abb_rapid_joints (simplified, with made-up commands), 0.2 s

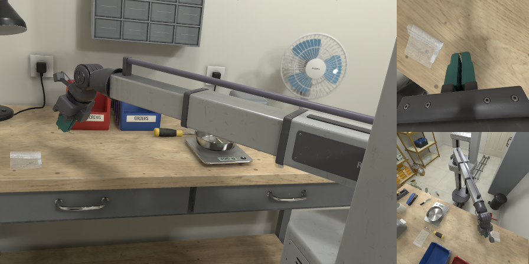R joints -41 210 210 4 -60 -8, 727 611 97, 34 37 -86, 75 -66 1, 3. Torso joints 686. Base. Camera -409 556 498, 90 -28 -33, -25 -96 11
MoveAbsJ [-41.5,210.2,210.2,3.6,-60.1,-7.9], v10, fine, tool0;
g_MoveTo 3.1;
Set_torso [685.6];
Set_base [0.0,0.0,0.0];

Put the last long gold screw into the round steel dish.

MoveAbsJ [-39.3,196.9,196.9,3.5,-59.8,-6.6], v300, fine, tool0;
g_MoveTo 0.1;
Set_base [-0.2,0.1,0.0];
